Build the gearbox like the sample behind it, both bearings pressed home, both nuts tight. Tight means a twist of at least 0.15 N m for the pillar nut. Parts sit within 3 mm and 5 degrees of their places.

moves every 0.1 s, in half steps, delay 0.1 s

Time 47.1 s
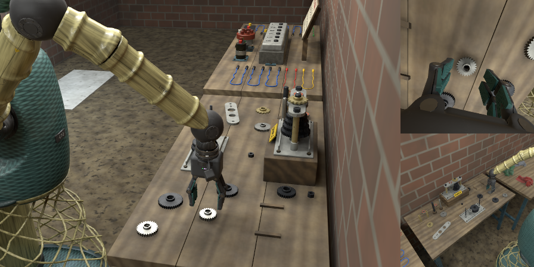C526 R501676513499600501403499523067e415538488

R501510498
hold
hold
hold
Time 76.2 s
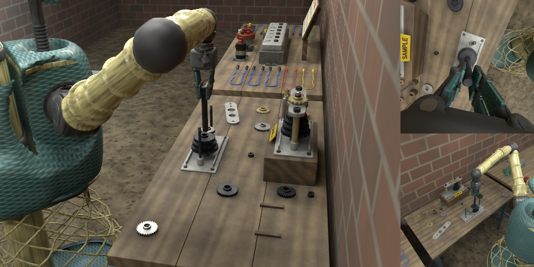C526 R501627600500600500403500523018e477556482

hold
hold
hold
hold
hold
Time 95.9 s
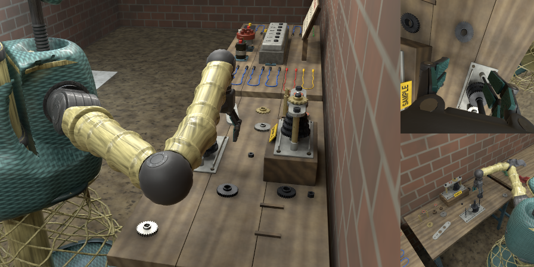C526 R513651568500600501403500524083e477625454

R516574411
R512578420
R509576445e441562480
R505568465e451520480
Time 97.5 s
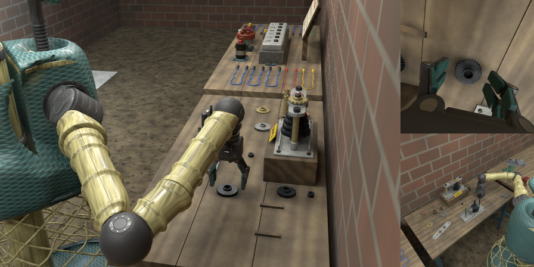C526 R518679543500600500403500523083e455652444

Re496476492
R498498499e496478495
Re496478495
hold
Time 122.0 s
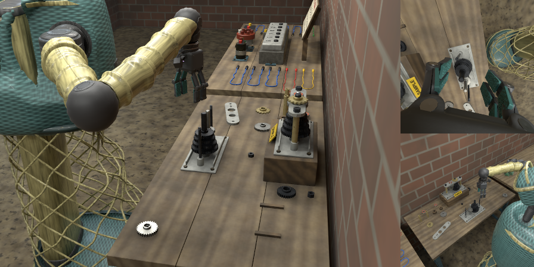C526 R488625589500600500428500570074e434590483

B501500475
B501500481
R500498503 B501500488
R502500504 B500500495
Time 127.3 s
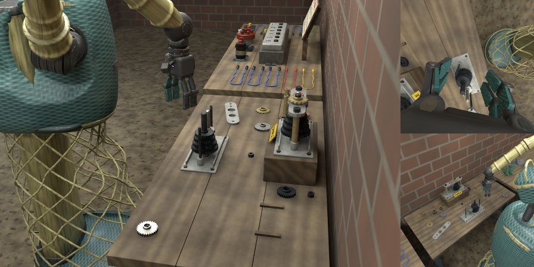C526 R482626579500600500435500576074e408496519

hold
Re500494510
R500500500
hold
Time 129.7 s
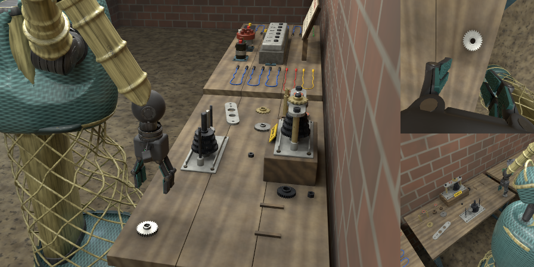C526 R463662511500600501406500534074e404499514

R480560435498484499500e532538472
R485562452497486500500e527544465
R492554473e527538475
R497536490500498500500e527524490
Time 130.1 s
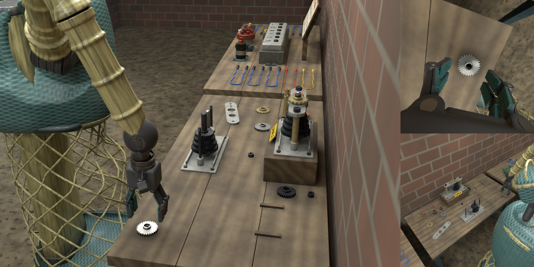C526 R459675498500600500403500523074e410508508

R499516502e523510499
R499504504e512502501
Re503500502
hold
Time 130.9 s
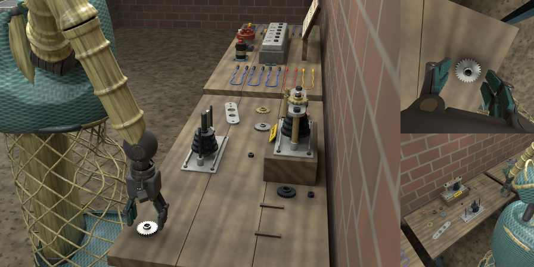C526 R459679497500600500403500522074e414511506

R499522502
R500522500
R499516502
hold
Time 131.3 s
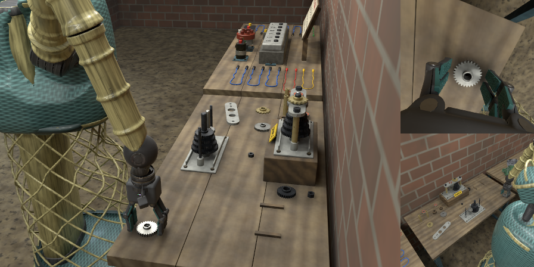C526 R459684497500600501403500522074e418514505

R499500502
R499500502500500500464
hold
hold
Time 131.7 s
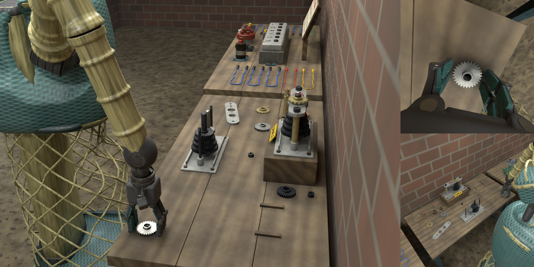C526 R459685497500600501403500522058e419515505

hold
hold
R502490501
R502478501
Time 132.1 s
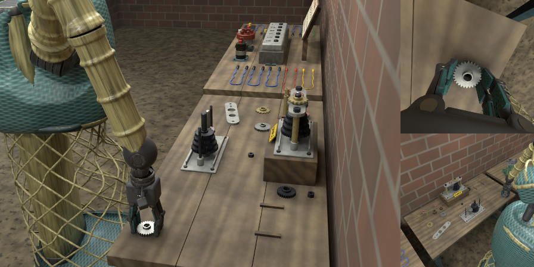C526 R459685497500600501403500522053e419515505

R505458511e474470513
R509434526e467454526
R516424546e477444540
R526426570e493444551
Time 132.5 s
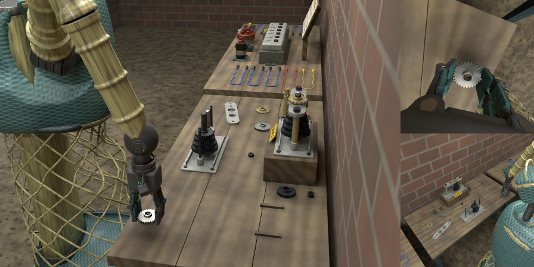C526 R460674501500600501403500523053e414508508

R532436586499500502500e513448558
R535448593e520454558
R535458596e527462558
R534464598e528466557
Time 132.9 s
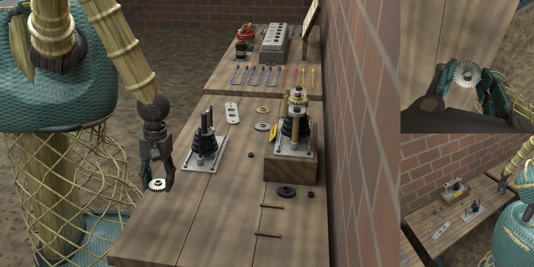C526 R467661520500600499403500523053e417496522

R537464600e530468558
R538464603e530472558
R538466603e527474558
R539466601e524478556
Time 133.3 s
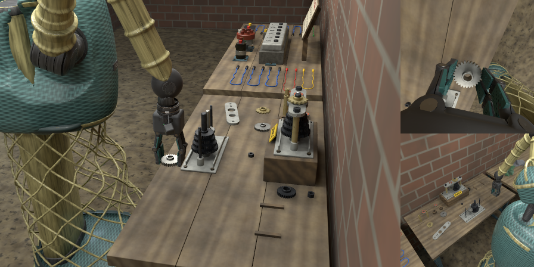C526 R474654539500600499403500523053e424489536

R537466600e519480553
R537466600e517482552
R539466601e517484552
R539466601e516486550
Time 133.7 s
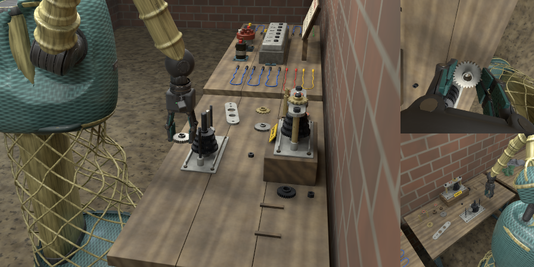C526 R484646564500600499403500523053e430483551

R537466600e514488549
R540466599e513490548
R539466601e515492548
R539470601e520494548
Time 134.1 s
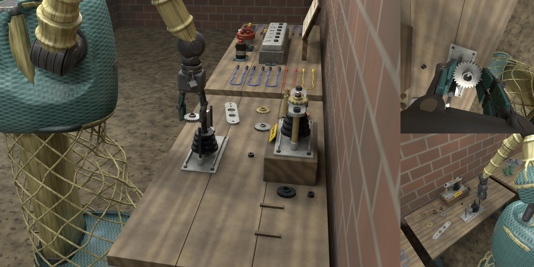C526 R492639586500600499403500523053e434479564

R540478602e527498551
R541488605e535504554
R536508591e544512556
R526532570e555522551
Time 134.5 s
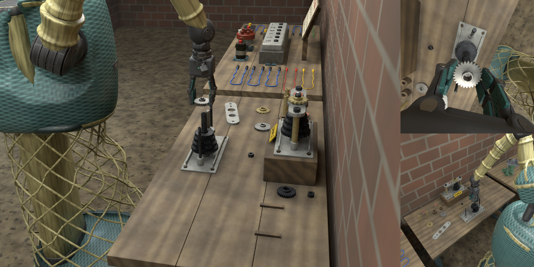C526 R500636608500600499403500522053e440478577

R519540543e549524537
R510534517e535520520
R502520504e520512507
Re507506500
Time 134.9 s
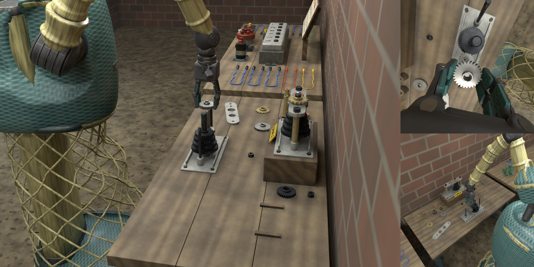C526 R504644616500600500403500522053e450483586

R500500500
hold
hold
hold
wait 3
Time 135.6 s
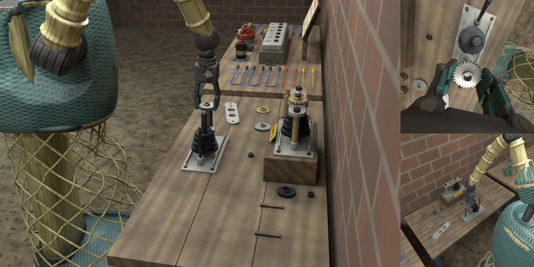C526 R504644616500600501403500522053e451483586

R500498497
R501500496
R503502492
R504504491497500500500
R503504492
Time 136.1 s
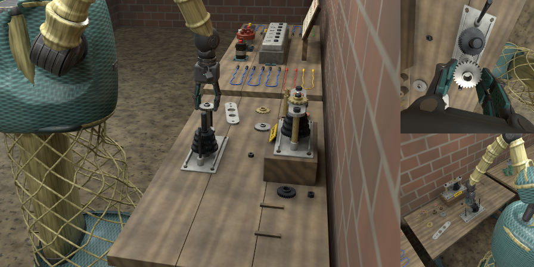C526 R504645615500600501403500522053e451484586

R501506496500500500500
R500508500
R500508500
R499506502
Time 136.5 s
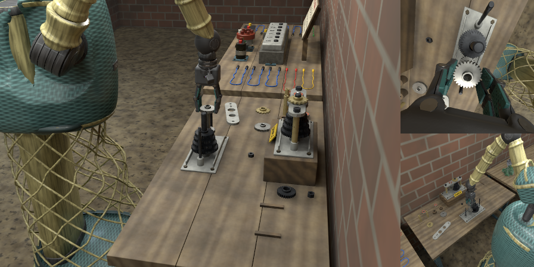C526 R504646614500600500403500522053e453484586

R499502502
hold
hold
R500506500
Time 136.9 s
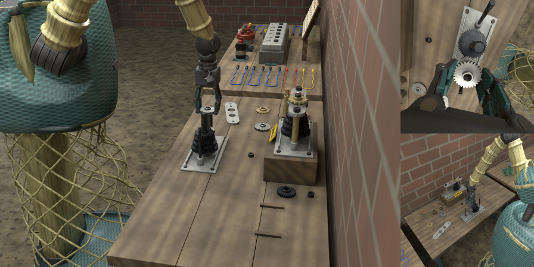C526 R504647614500600500403500522053e453485586

R502516501
R502532501
R499544502
R499550502
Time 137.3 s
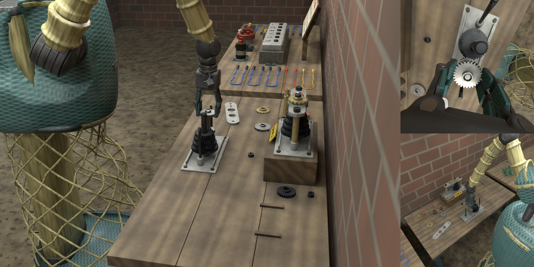C526 R505650614500600500403500522053e457487588

R500546500
R500534500
R498520499
hold
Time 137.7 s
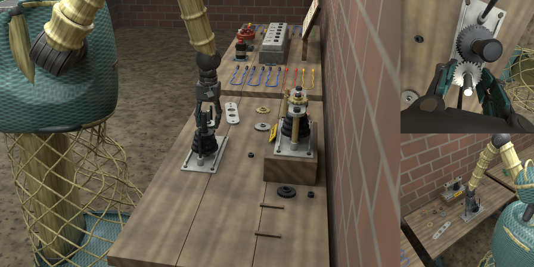C526 R505661614500600500403500522053e465493592

R499500502
hold
hold
R500500500500500500513
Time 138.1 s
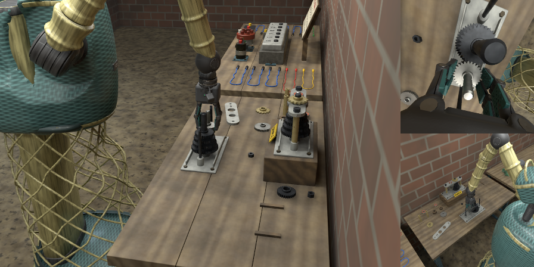C526 R504663614500600500403500522053e466494593

hold
hold
hold
R499496502
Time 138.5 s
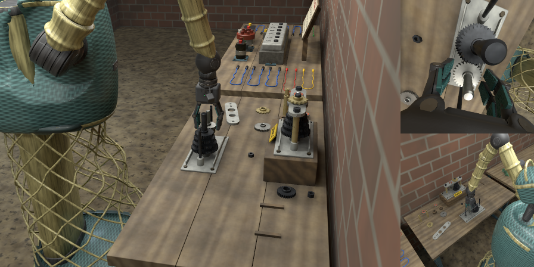C526 R505663614500600500403500522066e466494593

R500486500
R500472500
R502446497
R504422491500500500507
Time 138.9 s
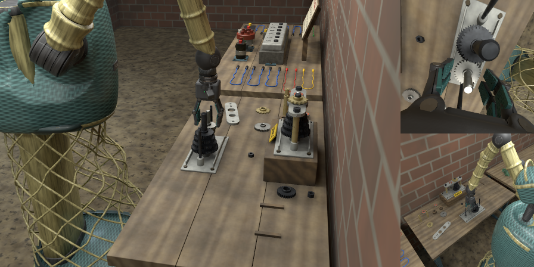C526 R505660614500600500403500522066e463492592

R512406479
R522406462
R536424439
R545448422
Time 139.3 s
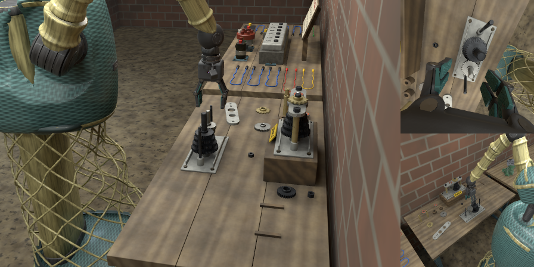C526 R508638607500600500403500522073e448483580

R554478411
R556502407
R554518406
R555526404
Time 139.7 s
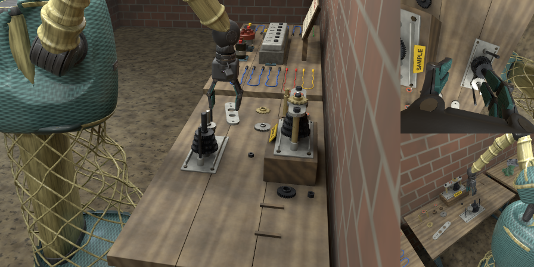C526 R518634590500600500403500522073e445485563

R556532407
R558536408
R561536414
R565538419
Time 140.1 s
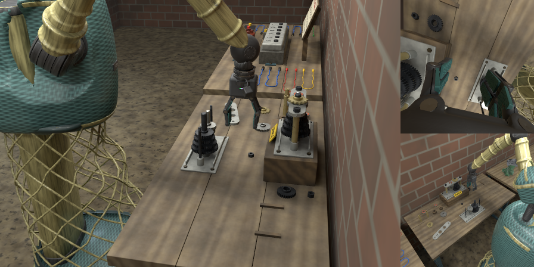C526 R532641567499600500403499522073e451495550

R569542424
R571546428
R573552434
R574560444500502497500
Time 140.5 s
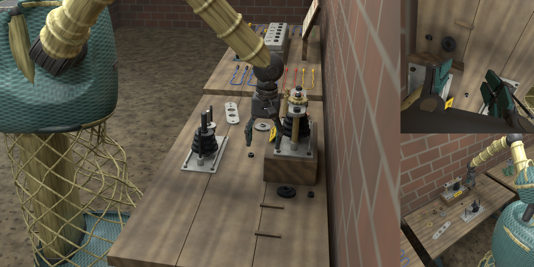C526 R547650550499600500403499522073e460509541

R567574454
R555586463
R538588478
R521584488
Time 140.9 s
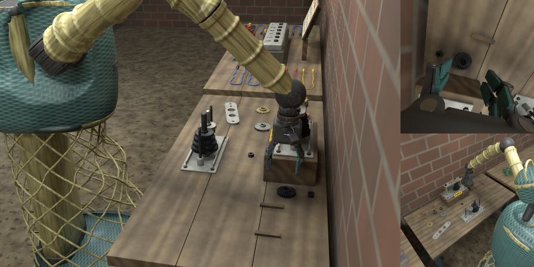C526 R561667540499600501403499523073e472526537

R510562497
R503538502
R500516503
hold
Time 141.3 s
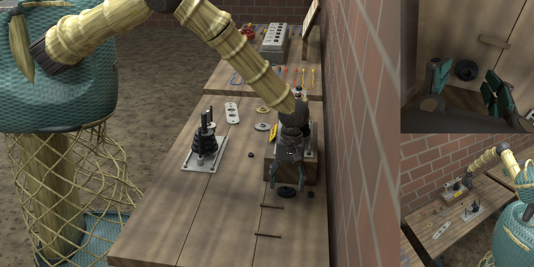C526 R563679539500600500403500523073e478536537

hold
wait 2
R499502504
R501508506
R502518504
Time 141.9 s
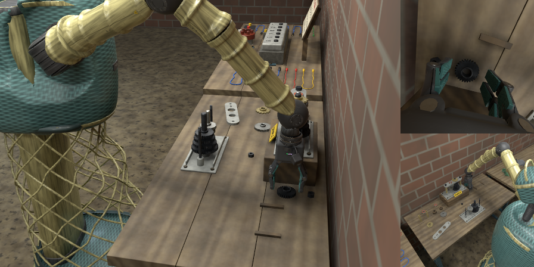C526 R563679539500600500403500523073e478536537

R500524503
R500520500
R500512500
hold
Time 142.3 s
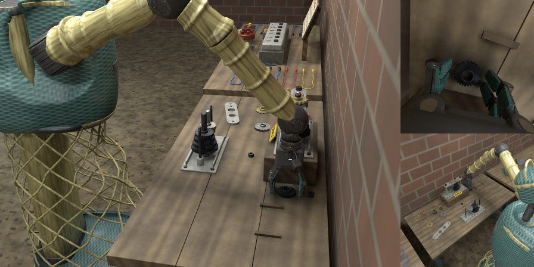C526 R563684539500600500403500523073e480539537

hold
R499498502500500500463
hold
hold
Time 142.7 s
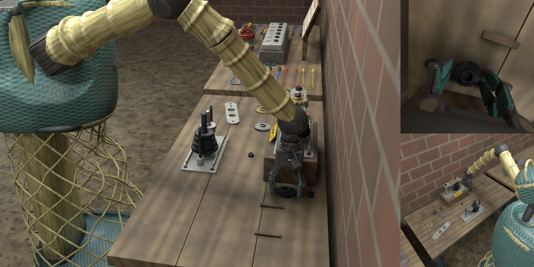C526 R563684539500600500403500523062e480540537

hold
hold
R502488501
R502472501
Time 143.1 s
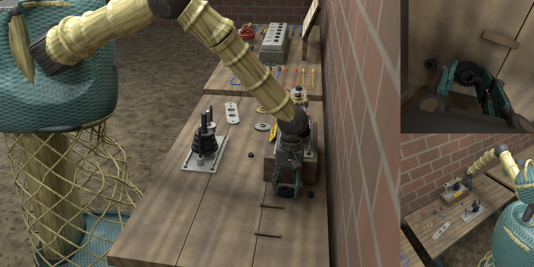C526 R563684539500600500403500523050e480540537

R499446502
R495422504e469452495
R491404506e461442497
R486396510e456434500
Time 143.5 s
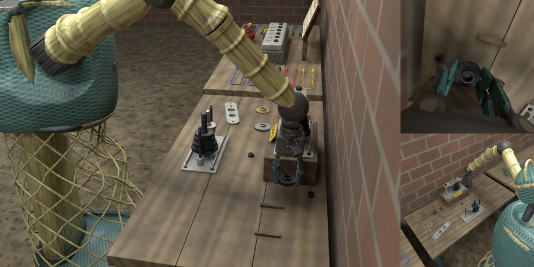C526 R562671540500600500403500523050e476533537

R476396517e450428504
R461404524e448428507
R443422536e444430510
R428440547e444432514
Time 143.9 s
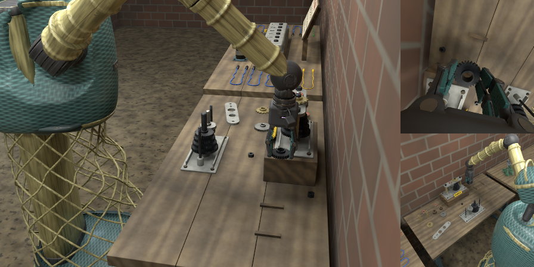C526 R556650543501600500403501523050e465517538

R419460555e451436521
R416474563e457442526
R416480570e462446532
R421482574e466450537
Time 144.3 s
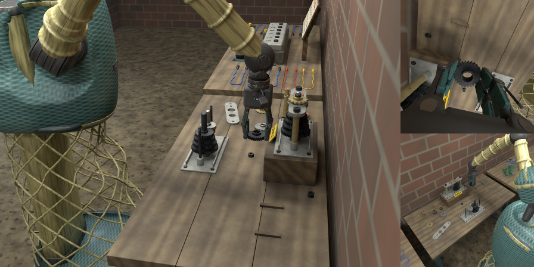C526 R538642556501600500403501523050e454502542

R424484576e469454540
R428484581e473458545
R430484585e475460549
R432486586e477462553
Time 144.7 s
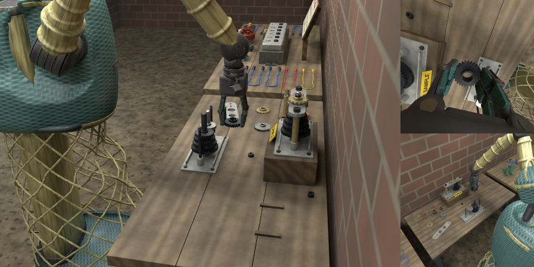C526 R522638573501600500403501523050e446491552

R432488586e479464554
R434490583499498502500e481468555
R440496575e486476551
R449504565502500501500e493484544
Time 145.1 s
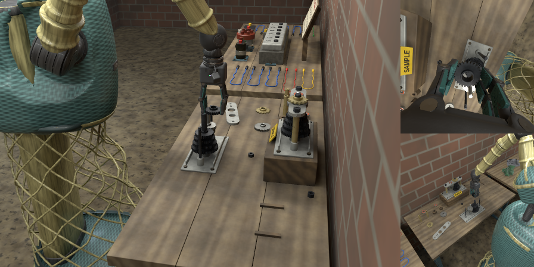C526 R509636589501600499403501523050e441483565

R468512541
R486516520
R495512507
hold
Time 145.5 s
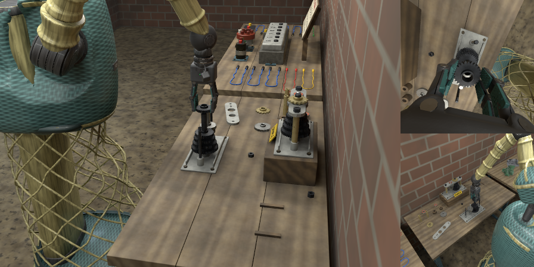C526 R501639599500600500403500523050e442481573

hold
hold
hold
R500502503
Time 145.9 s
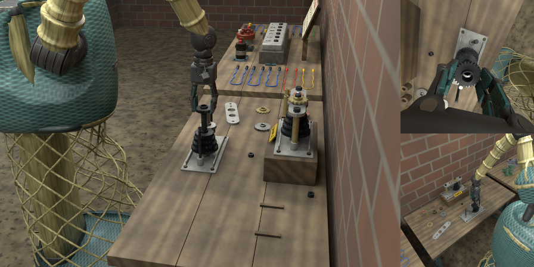C526 R501639599500600500403500523050e442481572

R499504504
R498504503
R498504503
R499504502
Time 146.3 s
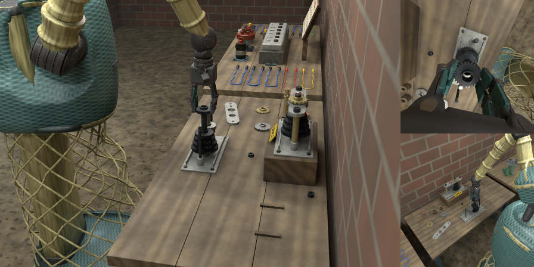C526 R501640600500600500403500523050e443481573

R499506502
R499508502
R500508500
R500506500
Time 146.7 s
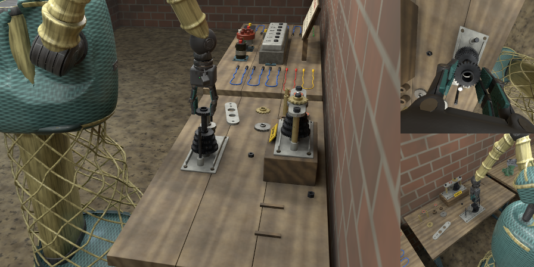C526 R501642600500600500403500523050e444482574

R500504500
R499502502
hold
hold
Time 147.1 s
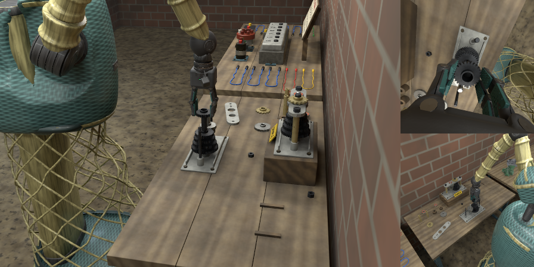C526 R501643600500600500403500523050e446482574

hold
R501506498
R501514498
R501530498
R500542497
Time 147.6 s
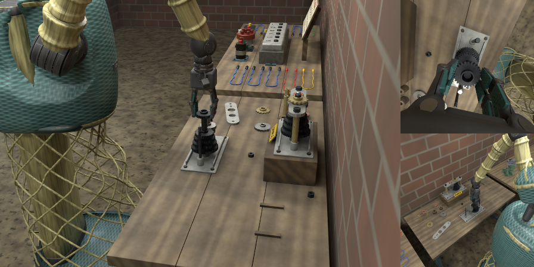C526 R501644600500600500403500523050e447483575

R500548500
R499546502
R500534500
R500520500
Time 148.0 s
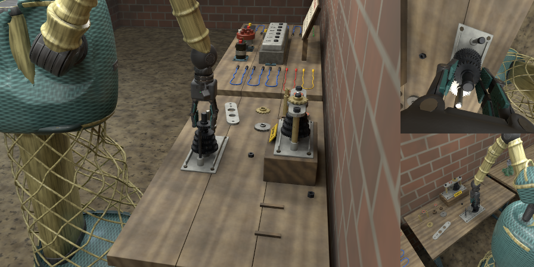C526 R501655599500600500403500523050e456488579

hold
hold
hold
R500500500500500500514
